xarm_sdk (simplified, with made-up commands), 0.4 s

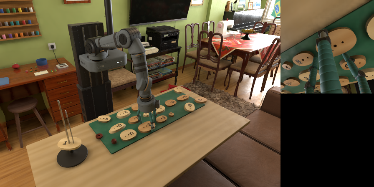R 551 66 824, -3 17 -98, 19 -97 -18, 89. Base. Camera 1218 -492 1526, -70 52 -49, 59 80 -1
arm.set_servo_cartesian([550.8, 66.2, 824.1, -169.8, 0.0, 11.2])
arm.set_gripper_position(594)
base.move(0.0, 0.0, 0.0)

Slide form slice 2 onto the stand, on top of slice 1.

arm.set_servo_cartesian([550.9, 66.5, 852.9, -169.7, -0.1, 11.1])
arm.set_gripper_position(540)
base.move(0.0, -0.1, 0.0)
